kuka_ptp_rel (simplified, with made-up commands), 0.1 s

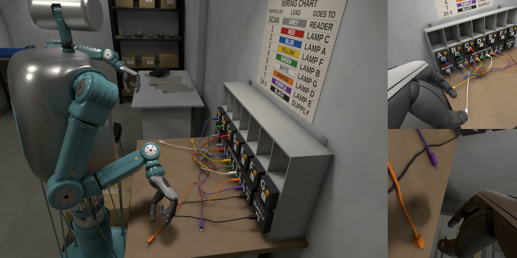R joints -29 4 11 136 -47 -106 30, 123 -439 71, -60 -29 -75, 43 -90 1, 15, tips 15 26 124, 15 68 125, 7 43 75. L joints 117 83 -116 130 113 -39 10, 360 197 289, -23 -46 -86, -83 56 -8, 16, tips 15 -25 124, 16 -68 125, 6 -43 74. Torso joints 356. Base. Camera -150 -930 692, 57 69 -46, 78 -62 3

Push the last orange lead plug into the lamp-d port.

R: PTP_REL {A1 -1.12, A2 -0.73, A3 0.55, A4 -0.88, A5 0.50, A6 1.24, A7 1.57}
R: GRIP(14.5)
L: PTP_REL {A1 0.01, A2 0.00, A3 0.00, A4 0.05, A5 -0.06, A6 0.01, A7 0.08}
L: GRIP(16.3)
